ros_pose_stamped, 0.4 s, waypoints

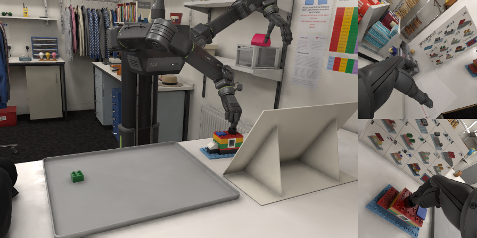R 554 38 110, 0 0 -100, 95 -30 0, 0, tips 12 38 103, 20 39 104, 5 41 104, -8 35 52, -18 33 47. L 500 300 423, 0 0 -100, -100 0 0, 81, tips 13 10 103, 18 -89 104, 3 -89 105, -11 -90 102, -24 -88 86. Base. Camera 1326 -808 471, -76 58 -29, 59 81 5
right_pose: {position: {x: 0.5538, y: 0.0380, z: 0.1102}, orientation: {x: -0.806, y: -0.593, z: 0.001, w: 0.001}}
right_gripper: {position: 0.0000}
right_thumb: {thumb_x: 0.0122, thumb_y: 0.0379, thumb_z: 0.1035}
right_index: {index_x: 0.0199, index_y: 0.0387, index_z: 0.1044}
right_middle: {middle_x: 0.0047, middle_y: 0.0409, middle_z: 0.1040}
right_ring: {ring_x: -0.0080, ring_y: 0.0346, ring_z: 0.0519}
right_little: {little_x: -0.0181, little_y: 0.0332, little_z: 0.0466}
left_pose: {position: {x: 0.5003, y: 0.2996, z: 0.4231}, orientation: {x: 0.708, y: -0.706, z: 0.000, w: 0.001}}
left_gripper: {position: 0.0806}
left_thumb: {thumb_x: 0.0126, thumb_y: 0.0103, thumb_z: 0.1033}
left_index: {index_x: 0.0178, index_y: -0.0890, index_z: 0.1043}
left_middle: {middle_x: 0.0033, middle_y: -0.0895, middle_z: 0.1053}
left_ring: {ring_x: -0.0106, ring_y: -0.0901, ring_z: 0.1021}
left_little: {little_x: -0.0237, little_y: -0.0879, little_z: 0.0858}
base: {forward: 0.0000, left: 0.0000, turn_left: 0.000}

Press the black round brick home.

right_pose: {position: {x: 0.5474, y: 0.0397, z: 0.1535}, orientation: {x: -0.805, y: -0.593, z: 0.001, w: 0.001}}
right_gripper: {position: 0.0153}
right_thumb: {thumb_x: 0.0121, thumb_y: 0.0184, thumb_z: 0.1059}
right_index: {index_x: 0.0225, index_y: 0.0595, index_z: 0.1080}
right_middle: {middle_x: 0.0057, middle_y: 0.0608, middle_z: 0.1078}
right_ring: {ring_x: -0.0080, ring_y: 0.0346, ring_z: 0.0535}
right_little: {little_x: -0.0182, little_y: 0.0332, little_z: 0.0480}
left_pose: {position: {x: 0.4991, y: 0.2996, z: 0.4237}, orientation: {x: 0.708, y: -0.706, z: 0.000, w: 0.000}}
